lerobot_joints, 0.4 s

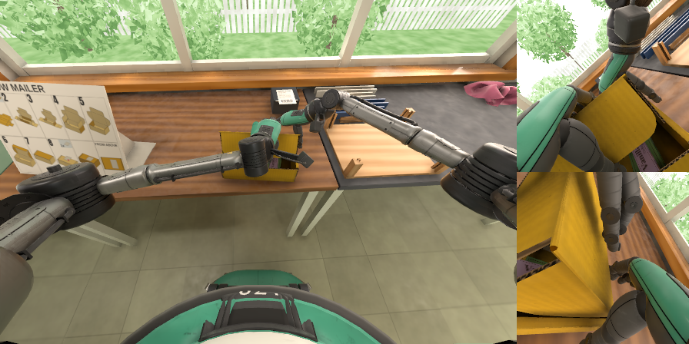R joints 70 37 -72 74 92 -50 -37, 596 -102 840, 3 5 -100, 46 89 6, 96, tips 15 -12 123, 21 105 124, 4 106 125, -13 107 122, -28 103 103. L joints 62 27 -80 113 2 -74 74, 513 -45 906, 40 -9 -91, -89 20 -41, 91, tips 15 9 122, 22 -101 126, 4 -94 125, -13 -99 123, -29 -96 107. Torso joints 253. Base. Head 0 48. Camera 127 0 1295, 58 0 -82, 0 -100 0
{"right_j1.pos": 69.9, "right_j2.pos": 36.9, "right_j3.pos": -72.3, "right_j4.pos": 74.0, "right_j5.pos": 92.4, "right_j6.pos": -50.2, "right_j7.pos": -37.3, "right_grip.pos": 100, "right_thumb_x.pos": 14.7, "right_thumb_y.pos": -11.7, "right_thumb_z.pos": 122.9, "right_index_x.pos": 20.5, "right_index_y.pos": 104.6, "right_index_z.pos": 124.2, "right_middle_x.pos": 4.1, "right_middle_y.pos": 106.1, "right_middle_z.pos": 125.2, "right_ring_x.pos": -13.0, "right_ring_y.pos": 106.8, "right_ring_z.pos": 121.6, "right_little_x.pos": -27.7, "right_little_y.pos": 103.0, "right_little_z.pos": 103.0, "left_j1.pos": 62.4, "left_j2.pos": 27.2, "left_j3.pos": -79.8, "left_j4.pos": 113.1, "left_j5.pos": 1.6, "left_j6.pos": -74.5, "left_j7.pos": 74.3, "left_grip.pos": 95, "left_thumb_x.pos": 15.4, "left_thumb_y.pos": 8.9, "left_thumb_z.pos": 122.4, "left_index_x.pos": 21.5, "left_index_y.pos": -101.2, "left_index_z.pos": 125.7, "left_middle_x.pos": 3.6, "left_middle_y.pos": -94.0, "left_middle_z.pos": 125.2, "left_ring_x.pos": -12.8, "left_ring_y.pos": -98.8, "left_ring_z.pos": 123.3, "left_little_x.pos": -28.7, "left_little_y.pos": -95.9, "left_little_z.pos": 106.7, "t1.pos": 253.0, "forward.pos": 0.0, "left.pos": 0.0, "turn_left.pos": 0.0, "pan.pos": -0.1, "tilt.pos": 48.0}

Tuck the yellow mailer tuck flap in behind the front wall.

{"right_j1.pos": 69.8, "right_j2.pos": 36.9, "right_j3.pos": -72.2, "right_j4.pos": 73.9, "right_j5.pos": 92.8, "right_j6.pos": -50.4, "right_j7.pos": -37.9, "right_grip.pos": 100, "right_thumb_x.pos": 14.8, "right_thumb_y.pos": -11.8, "right_thumb_z.pos": 122.8, "right_index_x.pos": 21.3, "right_index_y.pos": 105.0, "right_index_z.pos": 124.1, "right_middle_x.pos": 4.2, "right_middle_y.pos": 106.8, "right_middle_z.pos": 124.9, "right_ring_x.pos": -12.9, "right_ring_y.pos": 107.0, "right_ring_z.pos": 121.5, "right_little_x.pos": -27.9, "right_little_y.pos": 104.1, "right_little_z.pos": 102.7, "left_j1.pos": 62.4, "left_j2.pos": 27.3, "left_j3.pos": -79.8, "left_j4.pos": 113.1, "left_j5.pos": 1.5, "left_j6.pos": -74.3, "left_j7.pos": 74.3, "left_grip.pos": 68, "left_thumb_x.pos": 14.6, "left_thumb_y.pos": 7.5, "left_thumb_z.pos": 122.5, "left_index_x.pos": 21.9, "left_index_y.pos": -78.5, "left_index_z.pos": 129.4, "left_middle_x.pos": 3.7, "left_middle_y.pos": -73.2, "left_middle_z.pos": 126.3, "left_ring_x.pos": -12.1, "left_ring_y.pos": -66.5, "left_ring_z.pos": 122.9, "left_little_x.pos": -31.9, "left_little_y.pos": -80.3, "left_little_z.pos": 111.3, "t1.pos": 253.0, "forward.pos": 0.0, "left.pos": 0.0, "turn_left.pos": 0.0, "pan.pos": -0.2, "tilt.pos": 48.1}
